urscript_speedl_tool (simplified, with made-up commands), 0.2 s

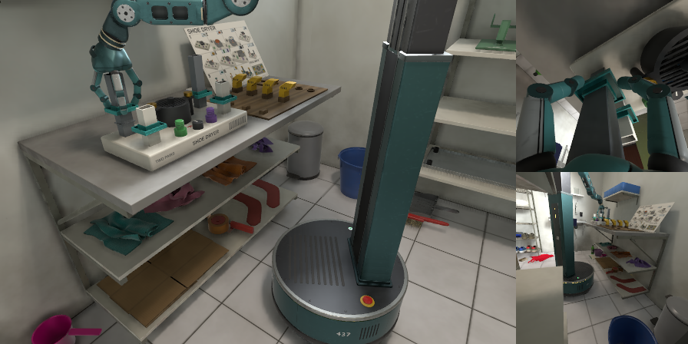R -376 264 832, 0 100 0, 100 0 -9, 60, tips 0 -39 152, 31 18 152, -35 20 152. Base. Camera 1199, -1 50 86, 100 2 0

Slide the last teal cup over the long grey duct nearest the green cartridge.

speedl(in_tool([0.001, 0.002, 0.007, 0.00, 0.00, 0.00]), a=5)
rq_move(177)
set_thumb([0.000, 0.000, 0.000])
set_index([-0.005, 0.000, -0.003])
set_middle([0.000, 0.000, -0.005])
set_base([0.000, 0.000, 0.00])
